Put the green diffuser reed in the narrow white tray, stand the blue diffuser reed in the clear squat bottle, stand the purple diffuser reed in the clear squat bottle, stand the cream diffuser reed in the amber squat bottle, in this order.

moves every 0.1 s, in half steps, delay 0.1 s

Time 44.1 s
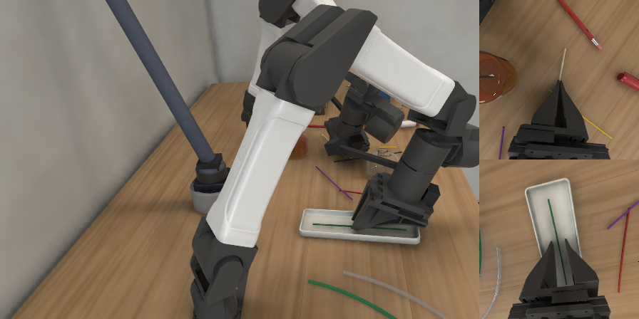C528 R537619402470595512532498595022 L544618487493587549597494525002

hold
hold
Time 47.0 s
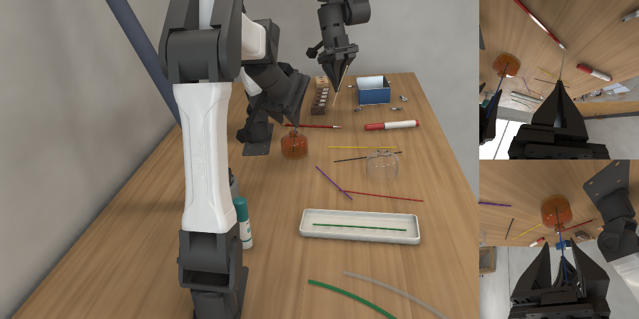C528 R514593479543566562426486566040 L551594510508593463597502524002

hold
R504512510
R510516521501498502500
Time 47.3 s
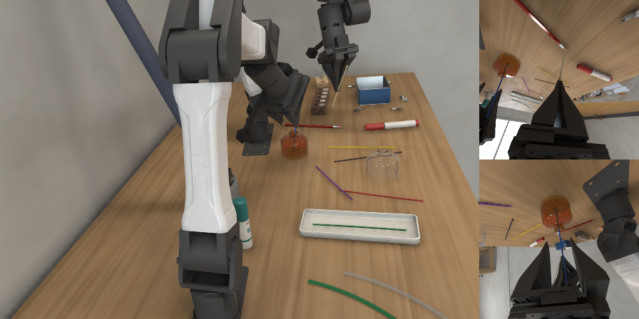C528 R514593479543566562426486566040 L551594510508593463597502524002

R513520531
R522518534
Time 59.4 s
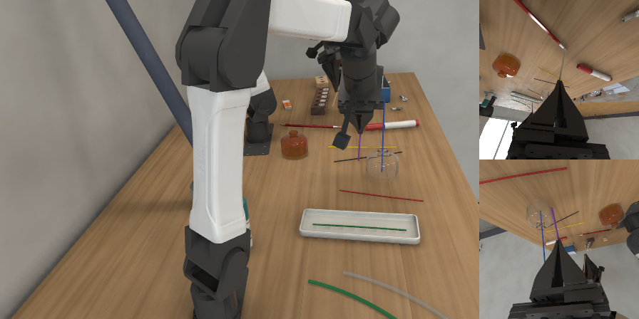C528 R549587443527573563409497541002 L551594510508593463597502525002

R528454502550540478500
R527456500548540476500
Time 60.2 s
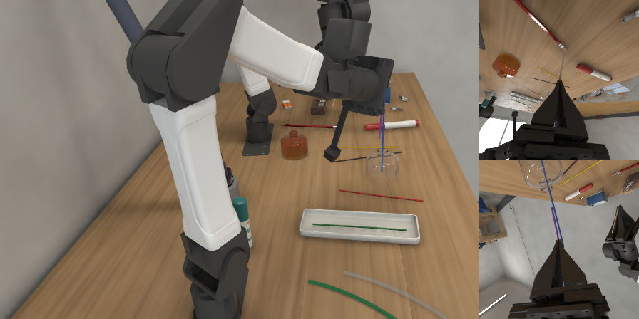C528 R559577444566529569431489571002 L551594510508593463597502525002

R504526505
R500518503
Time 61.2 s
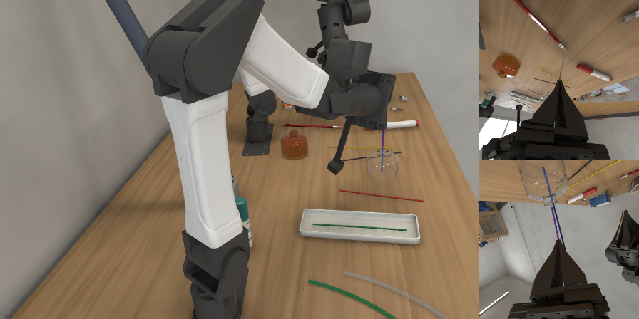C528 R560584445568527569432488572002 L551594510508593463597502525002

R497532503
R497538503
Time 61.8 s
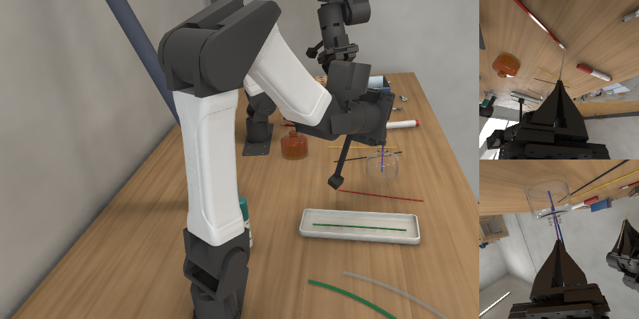C528 R560593445568526569432488572002 L551594510508593463597502525002

R497530503
R498518501
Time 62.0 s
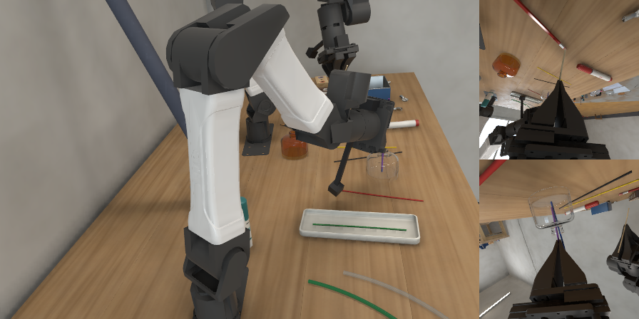C528 R560596446567527569431488572002 L551594510508593463597502525002

hold
hold
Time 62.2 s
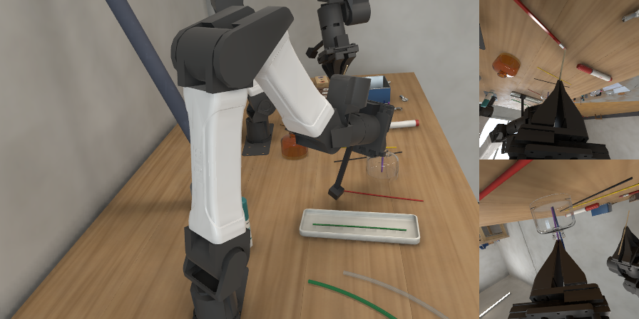C528 R560598446568526569431488572002 L551594510508593463597502525002

hold
hold
R497506500498500501513
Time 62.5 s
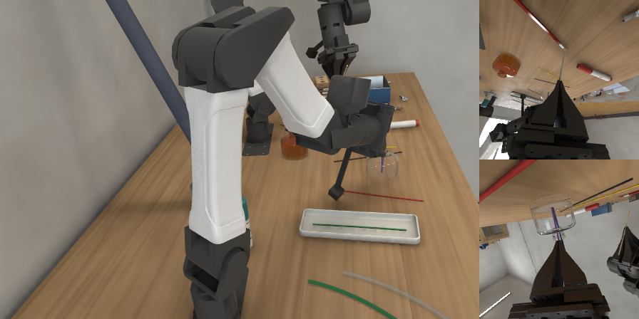C528 R560598446568526569431488572002 L551594510508593463597502525002

hold
hold
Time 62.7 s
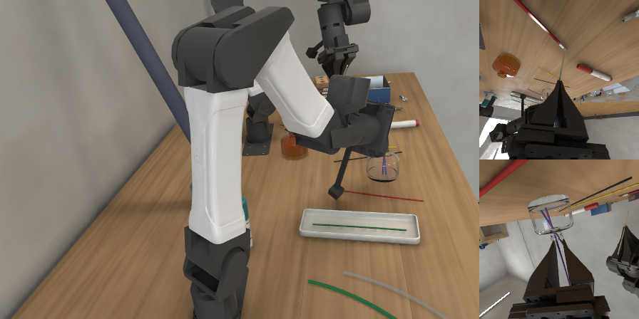C528 R560598446567526569431488571015 L551594510508593463597502525002

hold
hold
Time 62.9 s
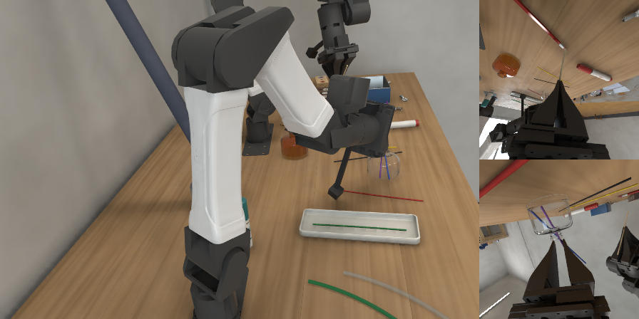C528 R560598446567526569431488572015 L551594510508593463597502525002

hold
hold
R492496488494500505500 L491492484497502500500
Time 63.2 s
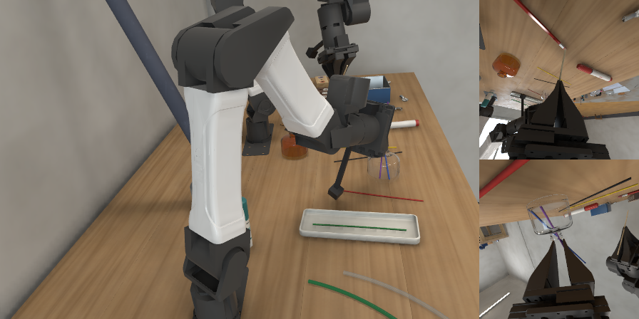C528 R560598446567526569431488571015 L551594510508593463597502525002

R483482478489500509505 L481486466493506498500
R467470468480498520500 L469478440489508496500
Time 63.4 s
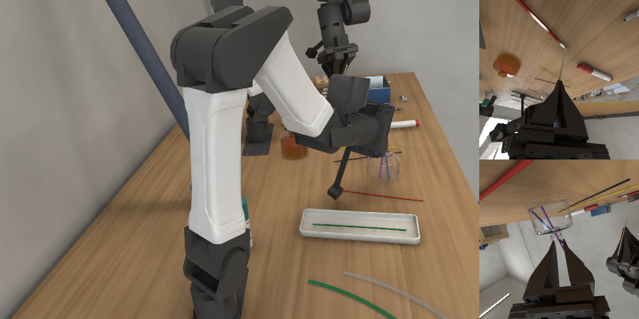C528 R559597445567528569431488572017 L551593509507592463597502524002

R456458456473498526525 L456476419483512496500
R447448445465496533500 L442470402479514497500
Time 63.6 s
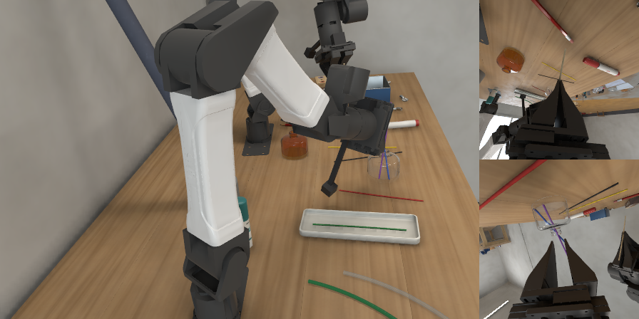C528 R556596442564537567432488572031 L548591504508591459598501521002

R439440436461496537525 L431468399476516497500
R437440433459496538500 L421466399475516498500
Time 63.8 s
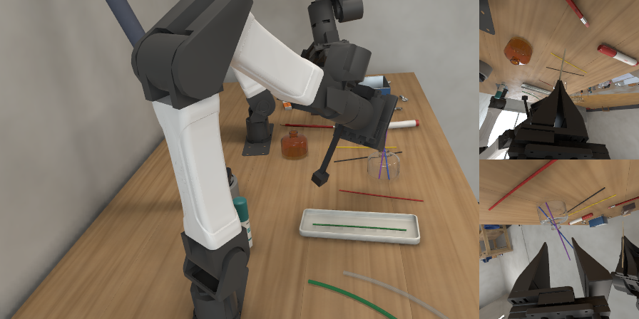C528 R551590436557554562432489573066 L542588493507587451599501515002

R438442435461496537509 L413466409475516498500
R451454447467498529500 L403468428477516501500
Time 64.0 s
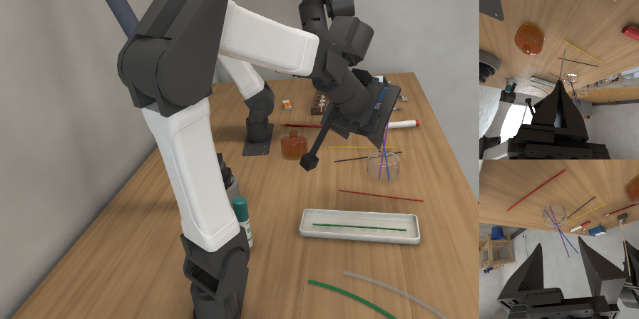C528 R546587432552564557432490573075 L537585486506584446599501512002

R465466459477498520500 L400474446479516503500
R483478475488500510500 L419494462481518506500
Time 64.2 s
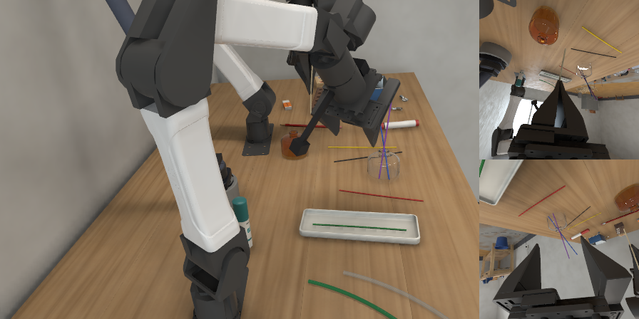C528 R542583428545574550433491573075 L529582480503580440600501507002

R492488488 L445516471484520509500
L470530481489518512500
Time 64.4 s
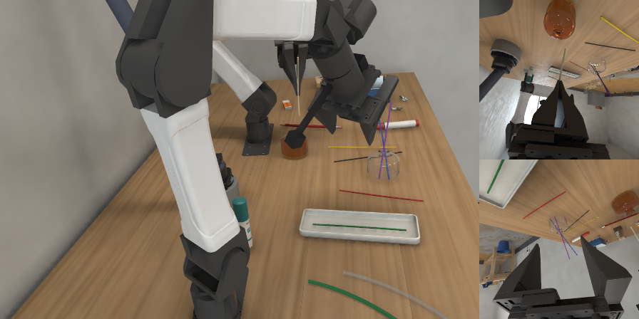C528 R541582426542577548433491574075 L522582477499576436600502501002

L486532491492514509500
L493522495
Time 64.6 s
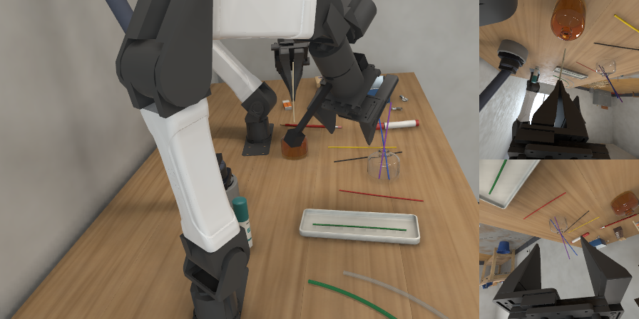C528 R540582426542577548433491574075 L520585475492574433600506495002

hold
L500506500500502503500
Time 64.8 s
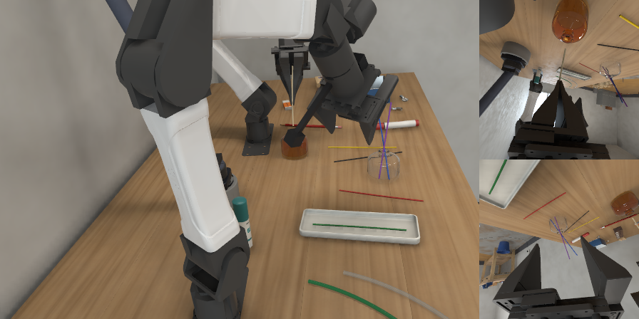C528 R540582426542577548433491574075 L520586475490574433600507493002

hold
hold
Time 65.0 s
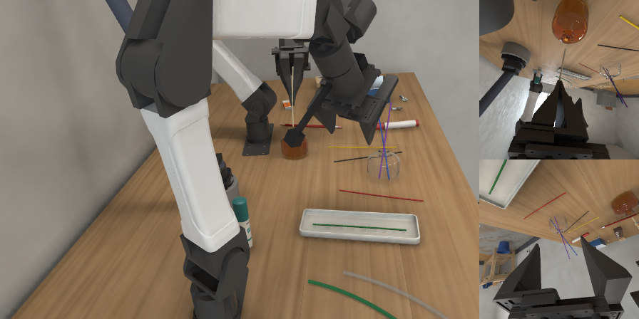C528 R540582426542577548433491574075 L520587475490574433599508493002

hold
L498510501498504504500
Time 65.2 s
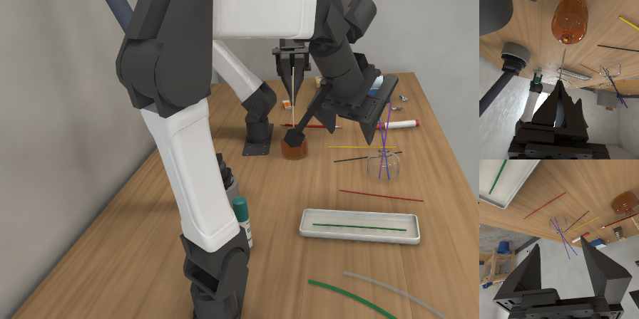C528 R540582426542577548433491574075 L520587475490574433599508493002

L497516503498506507500
L495520507497508505500
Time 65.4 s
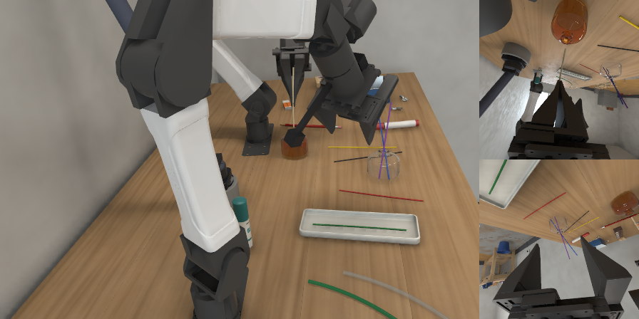C528 R540582426542577548433491574075 L520588476487573433599509491002

L495522507498510504500
L495524507497510503500
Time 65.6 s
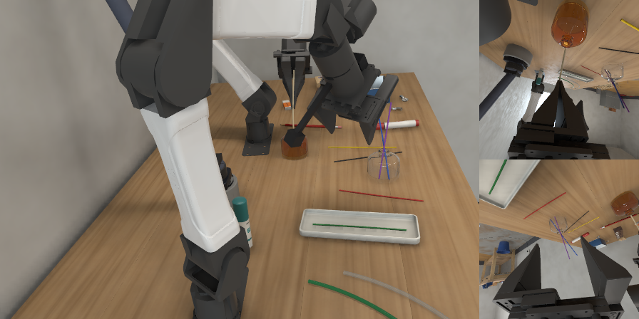C528 R540582426542577548433491574075 L520589476486573433599510489002

L495524504494510502500
L495530507493510504500
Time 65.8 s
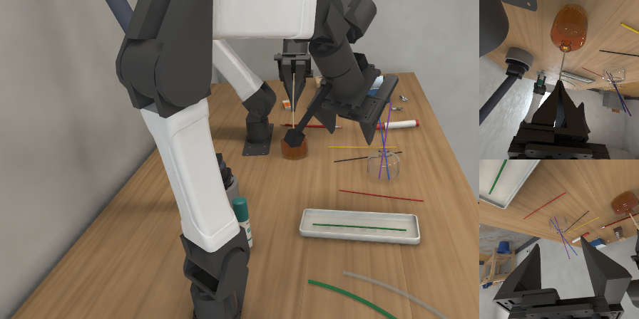C528 R540582426542577548433491574075 L519592477483572433598510485002

L494534508490510504500
L494538508488508505500
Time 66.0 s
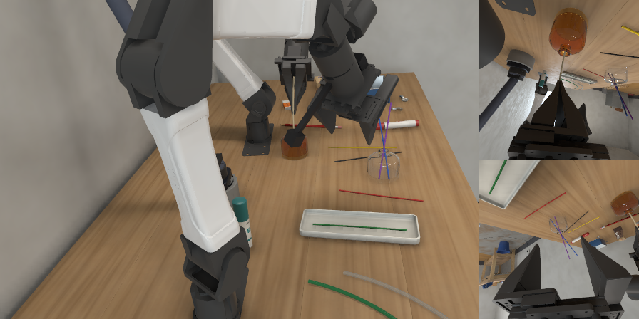C528 R540582426542577548433491574075 L519594477481571432598511483002

L492538507487508503500
L494534505487506503500
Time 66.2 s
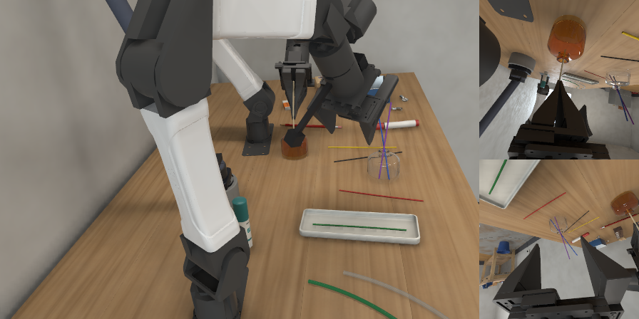C528 R540582426542577548433491574075 L519597478478568430597511480002

L495528504489504502500
L497524503
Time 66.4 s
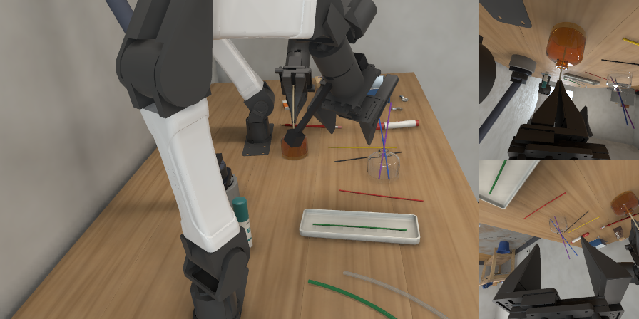C528 R540582426542577548433491574075 L518601479476565428597511478002

L496520501493500501500
L497514500
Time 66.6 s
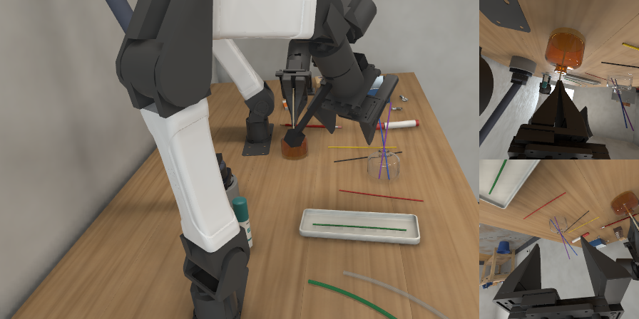C528 R540582426542577548433491574075 L518602479476564427597511477002

hold
hold
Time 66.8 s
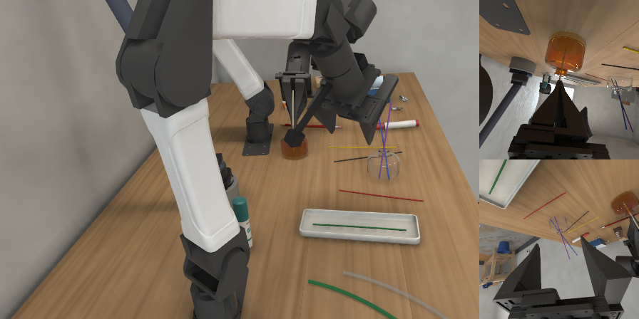C528 R540582426542577548433491574075 L518603479476563426597511477002

hold
L502500499497500500522
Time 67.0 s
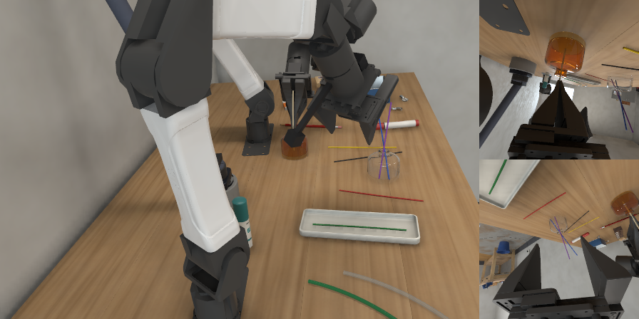C528 R540582426542577548433491574075 L518603479476563426597511477002

hold
L499502498500500500500
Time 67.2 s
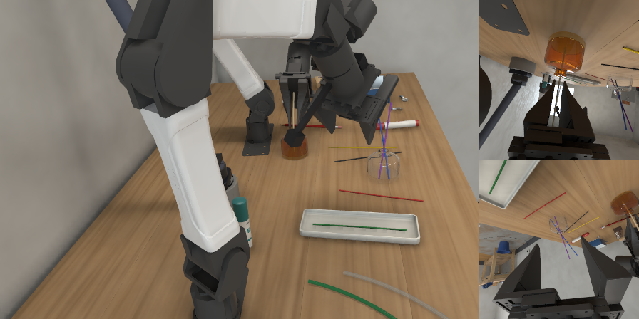C528 R540582426542577548433491574075 L518603479476563426597510477023

hold
hold
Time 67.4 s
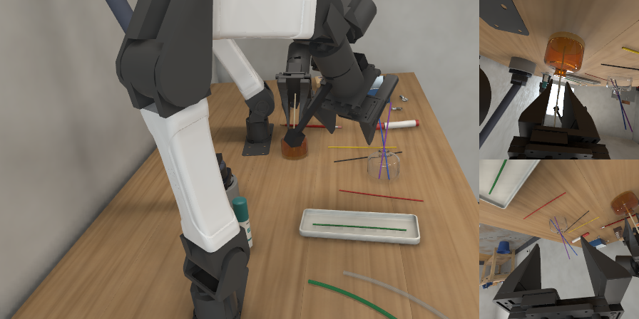C528 R540582426542577548433491574075 L518603479476563426597510477024

L500500500
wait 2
L504496507506498498500
L510490521515494495500
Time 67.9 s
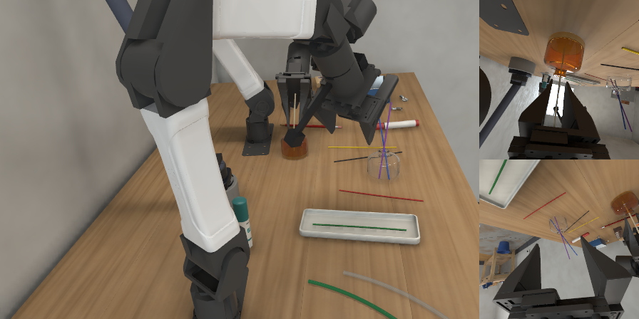C528 R540582426542577548433491574075 L518603479476563426597510477024

L520482535526490490500
L532474549535484488522
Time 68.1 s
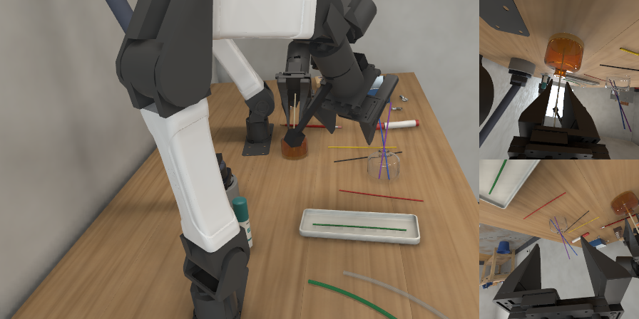C528 R540582426542577548433491574075 L518603480477566428597510479024

L550468560539474490500
L563462567537466494540
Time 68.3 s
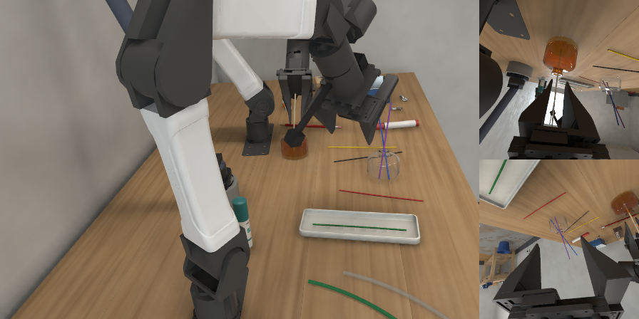C528 R540582426542577548433491574075 L521601484483573434598509483025

L571460566534460497521
L571464560528462499510
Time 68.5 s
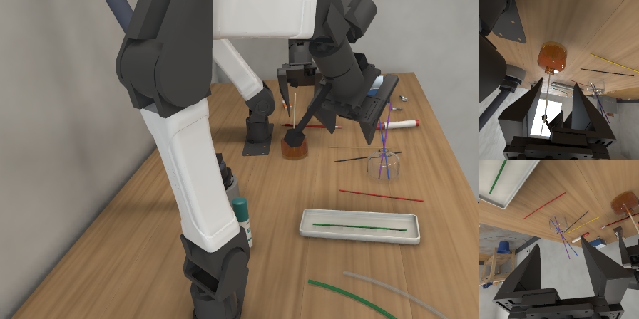C528 R540582426542577548433491574075 L528597491492582443600507497066

L556470546521468500500
L540478531514476501500
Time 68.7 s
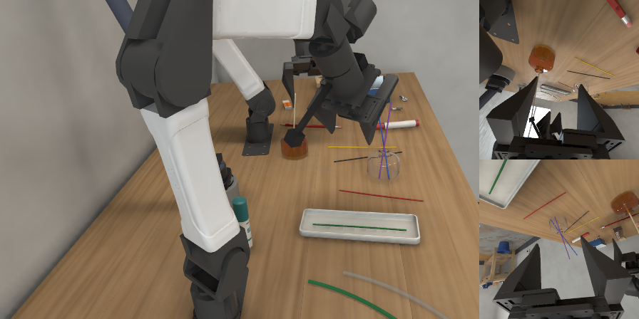C528 R540582426542577548433491574075 L532595495497586448600507506075

L523486517508486501500
hold
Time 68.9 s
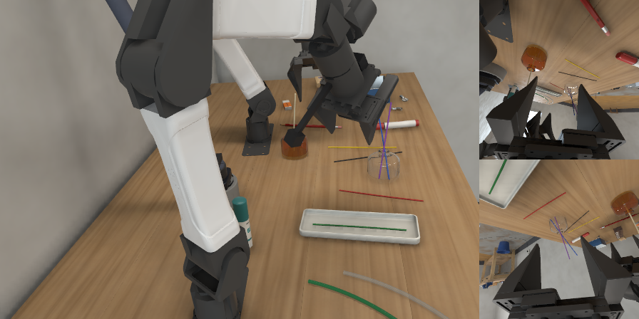C528 R540582426542577548433491574075 L536593498501588452599506514075

hold
hold
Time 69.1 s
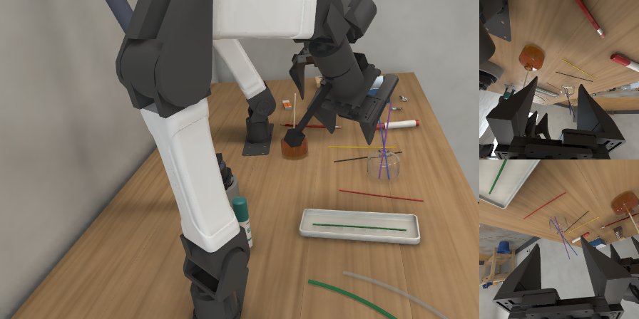C528 R540582426542577548433491574075 L537592499502589454598507516075

hold
hold
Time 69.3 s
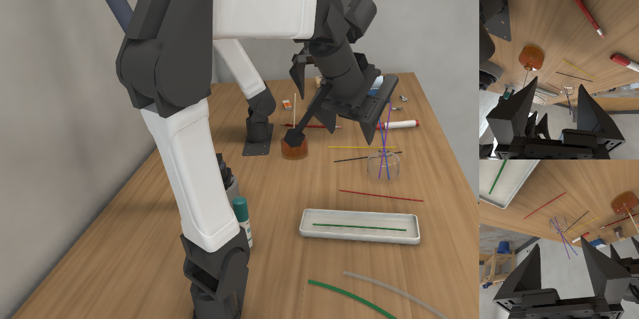C528 R540582426542577548433491574075 L537592499502589454598507516075

hold
hold
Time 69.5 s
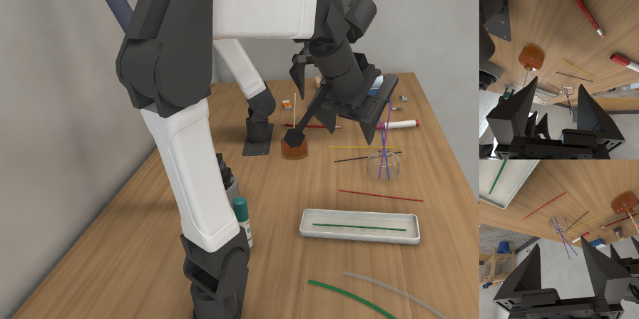C528 R540582426542577548433491574075 L537592499502589454598507516075

hold
hold
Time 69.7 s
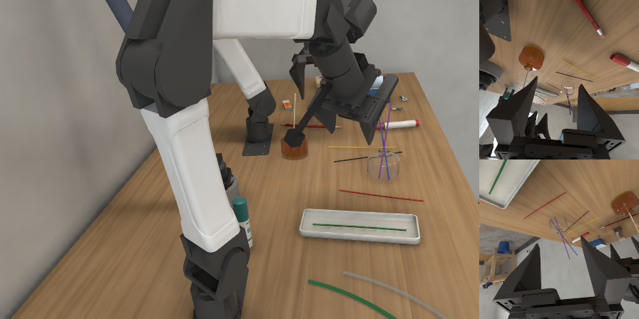C528 R540582426542577548433491574075 L537592499502589454598507516075

hold
hold
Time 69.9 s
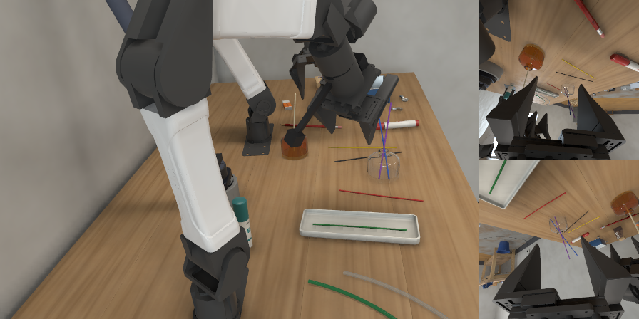C528 R540582426542577548433491574075 L537592499502589454598507516075

done
